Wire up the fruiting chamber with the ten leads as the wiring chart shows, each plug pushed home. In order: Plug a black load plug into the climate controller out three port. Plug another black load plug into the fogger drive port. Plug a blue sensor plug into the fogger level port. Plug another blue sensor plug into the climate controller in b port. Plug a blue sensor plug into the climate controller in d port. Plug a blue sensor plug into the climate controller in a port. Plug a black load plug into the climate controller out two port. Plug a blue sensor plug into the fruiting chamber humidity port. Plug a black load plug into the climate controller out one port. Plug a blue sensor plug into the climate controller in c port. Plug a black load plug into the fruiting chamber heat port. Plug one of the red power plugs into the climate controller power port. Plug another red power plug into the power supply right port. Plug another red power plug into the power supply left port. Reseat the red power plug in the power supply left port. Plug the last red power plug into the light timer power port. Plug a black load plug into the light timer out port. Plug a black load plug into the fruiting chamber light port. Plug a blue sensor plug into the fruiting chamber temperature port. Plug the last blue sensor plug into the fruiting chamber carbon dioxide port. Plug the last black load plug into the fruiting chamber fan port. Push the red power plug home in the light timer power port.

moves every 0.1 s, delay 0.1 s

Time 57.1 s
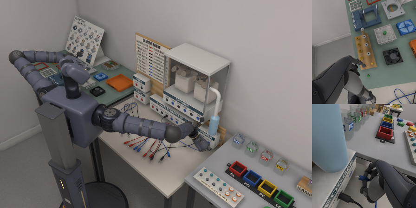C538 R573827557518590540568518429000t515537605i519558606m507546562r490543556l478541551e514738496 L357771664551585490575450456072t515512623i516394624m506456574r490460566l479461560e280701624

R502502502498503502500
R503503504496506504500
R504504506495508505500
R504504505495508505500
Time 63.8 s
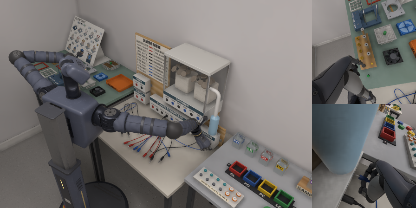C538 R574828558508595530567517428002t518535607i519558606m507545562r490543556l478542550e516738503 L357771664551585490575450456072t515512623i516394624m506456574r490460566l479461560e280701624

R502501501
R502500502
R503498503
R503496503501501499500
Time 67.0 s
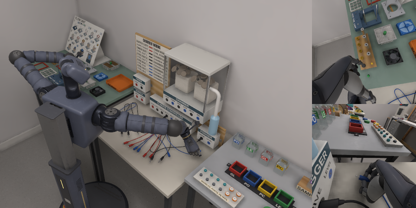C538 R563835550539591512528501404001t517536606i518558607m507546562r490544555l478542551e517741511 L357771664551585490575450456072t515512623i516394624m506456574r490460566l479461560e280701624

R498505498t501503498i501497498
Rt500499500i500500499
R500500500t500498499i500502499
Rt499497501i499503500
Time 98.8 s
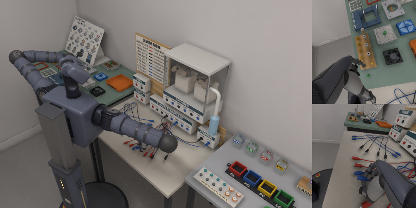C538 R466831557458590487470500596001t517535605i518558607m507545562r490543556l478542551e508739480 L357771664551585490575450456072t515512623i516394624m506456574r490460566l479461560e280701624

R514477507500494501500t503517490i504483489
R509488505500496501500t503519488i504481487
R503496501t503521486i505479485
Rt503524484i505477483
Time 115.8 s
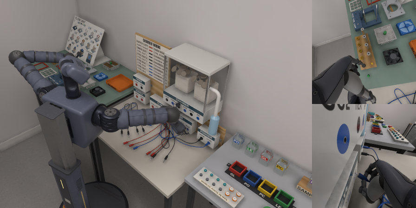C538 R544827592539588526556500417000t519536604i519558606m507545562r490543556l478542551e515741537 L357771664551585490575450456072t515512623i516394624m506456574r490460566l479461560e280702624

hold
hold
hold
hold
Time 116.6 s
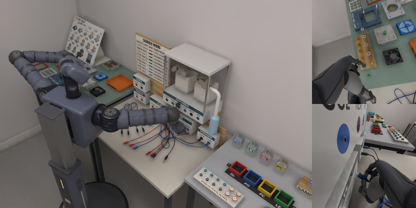C538 R544827592539588526556500417000t519537604i519558607m507545562r490543556l478542551e515741537 L357771664551585490575450456072t515512623i516394624m506456574r490460566l479461560e280702624

hold
hold
Rt502523486i506476481
hold
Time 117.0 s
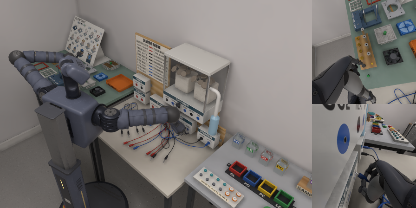C538 R544827592539588526556500417000t520537604i518558607m507545562r490543556l478542551e515741537 L357771664551585490575450456072t515512623i516394624m506456574r490460566l479461560e280702624

hold
hold
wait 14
Rt501523486i506475480
hold
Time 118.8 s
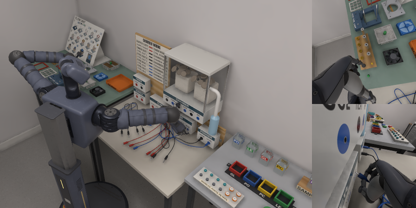C538 R544827592539588526556500417000t520536604i519558607m507545562r490543556l478542551e515741537 L357771664551585490575450456072t515512623i516394624m506456574r490460566l479461560e280702624

hold
hold
hold
hold
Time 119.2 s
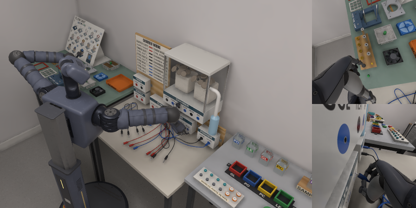C538 R544827592539588526556500417000t518536604i519558607m507545562r490543556l478542551e515741537 L357771664551585490575450456072t515512623i516394624m506456574r490460566l479461560e280702624

hold
hold
hold
hold
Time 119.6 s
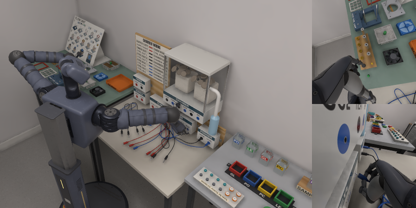C538 R544827592539588526556500417000t518536604i519558607m507545562r490543556l478542551e515741537 L357771664551585490575450456072t515512623i516394624m506456574r490460566l479461560e280702624

hold
hold
hold
hold
hold
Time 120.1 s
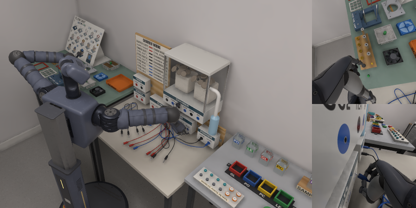C538 R544827592539588526556500417000t518536604i519558607m507545562r490543556l478542551e515741537 L357771664551585490575450456072t515512623i516394624m506456574r490460566l479461560e280702624

R499500498
R497500496
R496500495
R496500495500499500500
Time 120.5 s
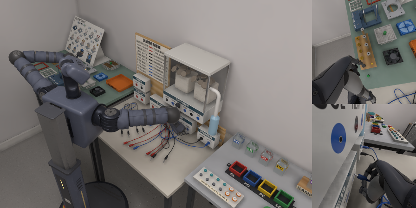C538 R543827591539588526556500417000t517536605i519558607m507545562r490543556l478542551e516740536 L357771664551585490575450456072t515512623i516394624m506456574r490460566l479461560e280702624

R496500497499495501500
R497499498498491503500
R497499498497490504500
R497500498497490503500
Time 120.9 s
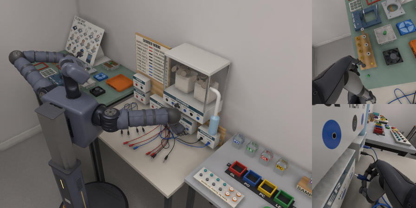C538 R542827590535589528562500422000t517536605i519558607m507545562r490543556l478542551e516740533 L357771664551585490575450456072t515512623i516394624m506456574r490460566l479461560e280702624

R498500498498493502500
hold
hold
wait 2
R500500500
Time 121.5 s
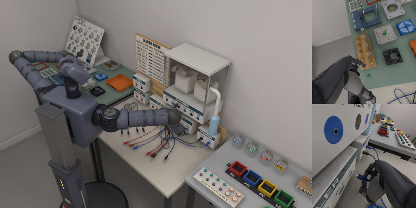C538 R541827590529591528570500428000t517536605i519558607m507545562r490543556l478542551e517739530 L357771664551585490575450456072t515512623i516394624m506456574r490460566l479461560e280702624

hold
hold
hold
hold
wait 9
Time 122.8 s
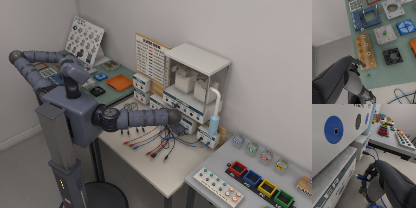C538 R541827590529591528570500428000t517536605i519557606m507545562r490543556l478542551e517739530 L357771664551585490575450456072t515512623i516394624m506456574r490460566l479461560e280702624

hold
hold
hold
hold
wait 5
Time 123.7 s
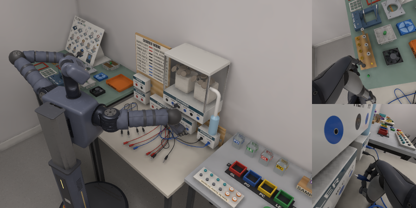C538 R541827590529591528570500428000t517536605i519557606m507545562r490543556l478542551e517739530 L357771664551585490575450456072t515512623i516394624m506456574r490460566l479461560e280702624

hold
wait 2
Rt504524484i506477482
hold
hold
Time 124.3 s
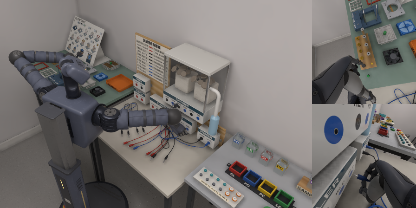C538 R541827590529591528570500428000t517536606i519557606m507545562r490543556l478542551e517739530 L357771664551585490575450456072t515512623i516394624m506456574r490460566l479461560e280702624

hold
hold
hold
hold
hold
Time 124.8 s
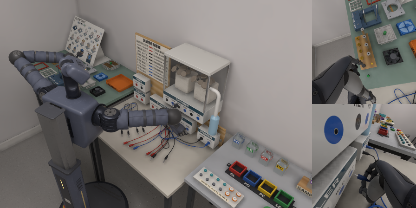C538 R541827590529591528570500428000t518536606i519557606m507545562r490543556l478542551e517739530 L357771664551585490575450456072t515512623i516394624m506456574r490460566l479461560e280702624

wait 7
Rt503525483
hold
hold
hold
hold
hold
hold
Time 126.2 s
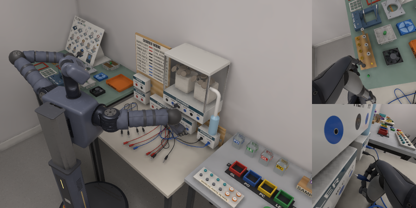C538 R541827590529591528570500428000t518536606i519557606m507545562r490543556l478542551e517739530 L357771664551585490575450456072t515512623i516394624m506456574r490460566l479461560e280702624

hold
hold
Rt504525482i506477483
hold
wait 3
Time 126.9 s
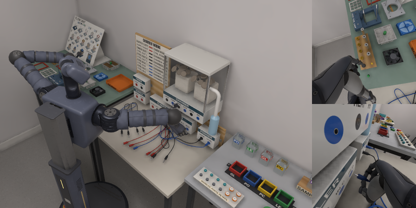C538 R541827590529591528570500428000t518536606i519557606m507545562r490543556l478542551e517739530 L357771664551585490575450456072t515512623i516394624m506456574r490460566l479461560e280702624

hold
hold
hold
hold
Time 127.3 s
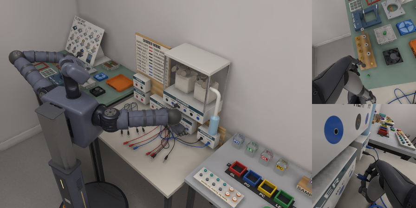C538 R541827590529591528570500428000t519536606i519557606m507545562r490543556l478542551e517739530 L357771664551585490575450456072t515512623i516394624m506456574r490460566l479461560e280702624

R502503501500503500500
R503507502499506501500
R503509502499508502500
R503508502499507502500
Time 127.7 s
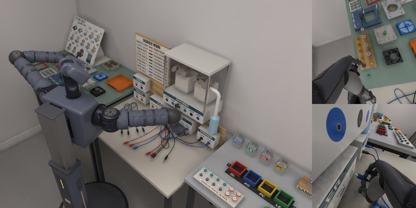C538 R542829590530592526565500424000t519536606i519557606m507545562r490543556l478542551e516740532 L357771664551585490575450456072t515512623i516394624m506456574r490460566l479461560e280702624

R501504501500504501500
R500501500
hold
hold
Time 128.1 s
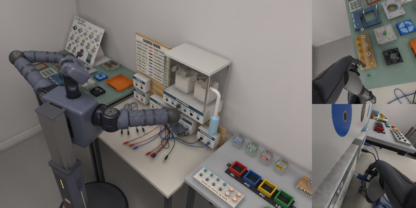C538 R542830590530592524561500421000t519536606i519557606m507545562r490543556l478542551e516741535 L357771664551585490575450456072t515512623i516394624m506456574r490460566l479461560e280702624

hold
hold
Rt502525481i505477484
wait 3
Rt502523483i505476481
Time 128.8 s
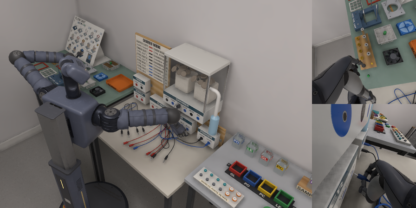C538 R542830590530592524561500421000t519537605i519558607m507545562r490543556l478542551e516741535 L357771664551585490575450456072t515512623i516394624m506456574r490460566l479461560e280702624

hold
hold
hold
hold
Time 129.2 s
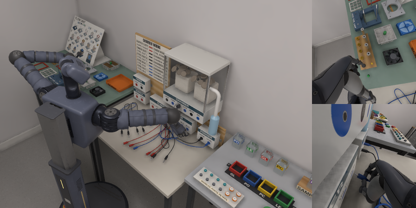C538 R542830590530592524561500421000t518537604i519558608m507545562r490543556l478542551e516741535 L357771664551585490575450456072t515512623i516394624m506456574r490460566l479461560e280702624

hold
Rt502522485i505475480
hold
hold
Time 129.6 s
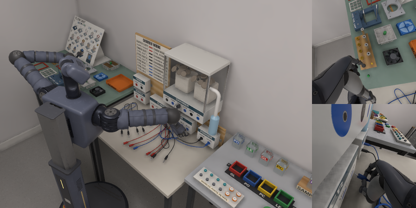C538 R542830590530592524561500421000t518537604i519558608m507545562r490543556l478542551e516741535 L357771664551585490575450456072t515512623i516394624m506456574r490460566l479461560e280702624

hold
hold
hold
hold
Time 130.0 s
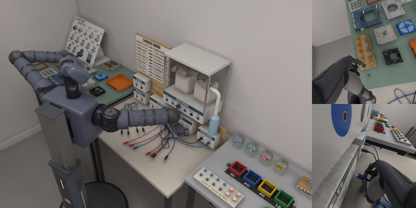C538 R542830590530592524561500421000t517537604i519558608m507545562r490543556l478542551e516741535 L357771664551585490575450456072t515512623i516394624m506456574r490460566l479461560e280702624

hold
hold
hold
Rt504522486i506475479
hold
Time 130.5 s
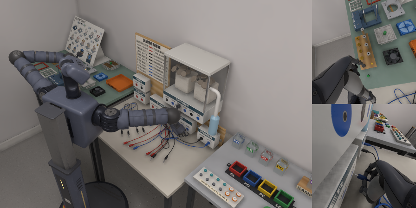C538 R542830590530592524561500421000t517537604i519558608m507545562r490543556l478542551e516741535 L357771664551585490575450456072t515512623i516394624m506456574r490460566l479461560e280702624

hold
hold
hold
hold
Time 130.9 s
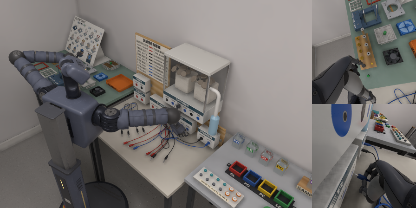C538 R542830590530592524561500421000t518537604i518558608m507545562r490543556l478542551e516741535 L357771664551585490575450456072t515512623i516394624m506456574r490460566l479461560e280702624

hold
hold
hold
hold
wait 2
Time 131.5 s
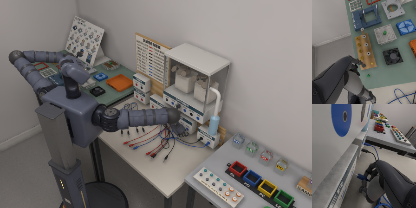C538 R542830590530592524561500421000t518537604i518558608m507545562r490543556l478542551e516741535 L357771664551585490575450456072t515512623i516394624m506456574r490460566l479461560e280702624

hold
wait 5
Rt503522487i507475478
hold
hold
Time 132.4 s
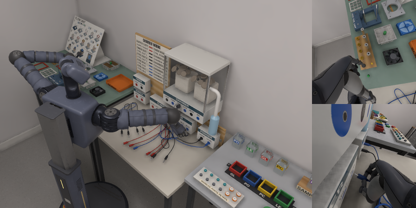C538 R542830590530592524561500421000t518537604i518558607m507545562r490543556l478542551e516741535 L357771664551585490575450456072t515512623i516394624m506456574r490460566l479461560e280702624

hold
Rt503523486i506476480
Rt503524484i506477482
hold
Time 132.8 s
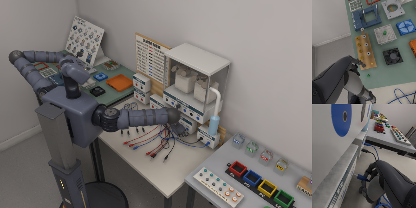C538 R542830590530592524561500421000t518535606i519557606m507545562r490543556l478542551e516741535 L357771664551585490575450456072t515512623i516394624m506456574r490460566l479461560e280702624

R500503495500499499500
R500506490500498498500
R500509488501498498500
R500511490502498498500t503524485i505477483r500500499
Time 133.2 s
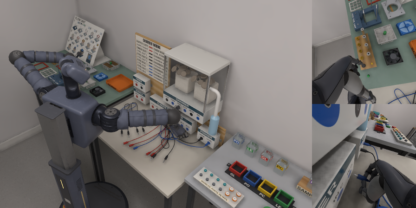C538 R542832588531592524563499422000t518535605i519557606m507545562r490543556l478542551e516742534 L357771664551585490575450456072t515512623i516394624m506456574r490460566l479461560e280702624

R500510493t502520488i504480486m500501499
R500508496501499499500t501515492i503485491r500501498l500501499
R500505498t500506497i501493497r500500499
Rt501500500i499500500m500499501r500500501l500500501
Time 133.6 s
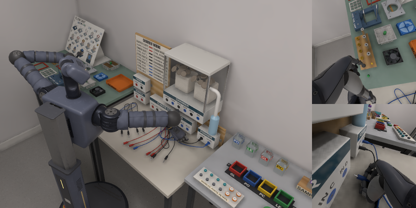C538 R542836585532591527564500423001t518535606i519557606m507545562r490544555l478542550e516743531 L357771664551585490575450456072t515512623i516394624m506456574r490460566l479461560e280702624

R500500500t500499500i499501500l500499501
Rt500497500i500502499
Rt500497499i500502499
Rt500497499
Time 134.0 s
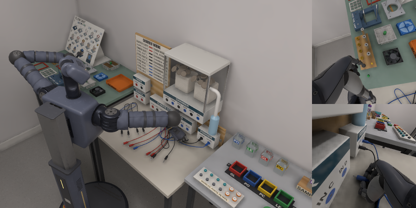C538 R542836585533591527564500423005t518532606i518560606m507544562r490543556l478542551e516744531 L357771664551585490575450456072t515512623i516394624m506456574r490460566l479461560e280702624

hold
Ri500502501m500499504r500498503l501498502
Rm500499506r500499504l501499503
Rt500500501i500502501m500500506r500498506l501498506
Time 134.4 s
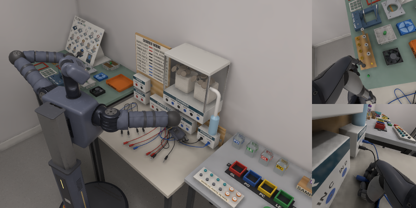C538 R542836585533591527564500423008t518530605i518562606m507544565r490542558l478541552e516744531 L357771664551585490575450456072t515512623i516394624m506456574r490460566l479461560e280702624

Rm499500506l500500504
Rm499500506r500500503l500500502
Ri499501501r500500502l500500502
Rr500500502
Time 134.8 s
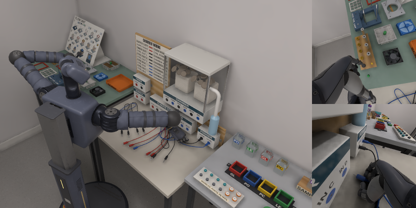C538 R542836585533591527564500423009t518530606i518563607m506543572r490541563l478540556e516744531 L357771664551585490575450456072t515512623i516394624m506456574r490460566l479461560e280702624

hold
R501501502501505499500r500500502l501500501
R503501505501511498500t500503500i501497500r500499502l501499502
R503501505501509498500t500505500i501495500
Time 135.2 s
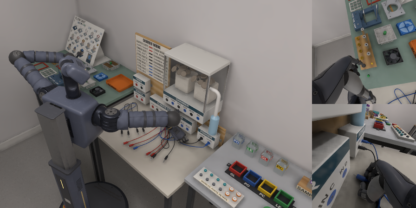C538 R543836585534590527562500421009t518530607i518564608m506543574r490541565l478540558e516744532 L357771664551585490575450456072t515512623i516394624m506456574r490460566l479461560e280702624

Ri501495500l500500501
Ri500495500
Rt500500499i500497498
R500501500t501512493i502486492m500500498r500500498l500500498
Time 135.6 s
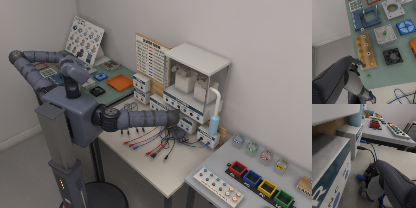C538 R544836587538589525555500417003t518533607i518560609m506543574r490540566l479539560e515745535 L357771664551585490575450456072t515512623i516394624m506456574r490460566l479461560e280702624

Rt503523485i505478484m500500497r500500497
Rm500500497r500500497l501500497
Rt502518490i504483489m500500497r500500497
Rt502513493i503486492m500500497r500500497l501501497
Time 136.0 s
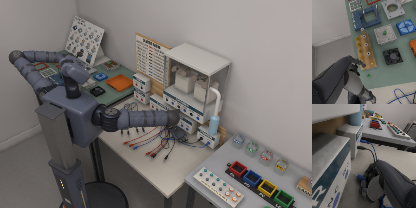C538 R543837587537589525555500417000t518535605i519557607m506543571r490540563l479539557e515745535 L357771664551585490575450456072t515512623i516394624m506456574r490460566l479461560e280702624

Rt501512494i502487493m500500497r500500497
Rm500500497r500500497l500500498
Ri501487493m500500497r500500497l500500498
Rt502514492i497486492m501500497l500500498
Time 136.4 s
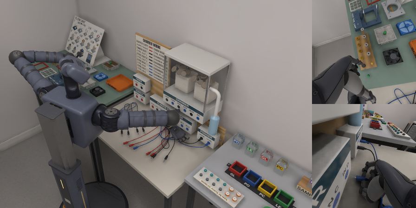C538 R544836587538589525555500417000t517535606i524557608m506543567r490540560l479540555e515745535 L357771664551585490575450456072t515512623i516394624m506456574r490460566l479461560e280702624

Rm501500497r500501497l500501498
Rt503513493i499487492m500501498l500501498
hold
Rm500501499r499501499l500501499
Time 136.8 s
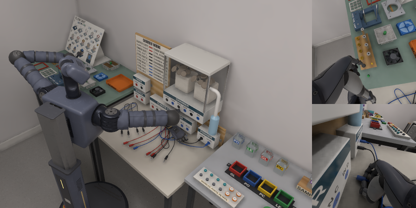C538 R543836587537589525555500417001t516535606i519557608m507544563r490541557l478541552e515745535 L357771664551585490575450456072t515512623i516394624m506456574r490460566l479461560e280702624

hold
hold
R499493500r500502499e501492499
R497484501499498501500
R496480505499493501500
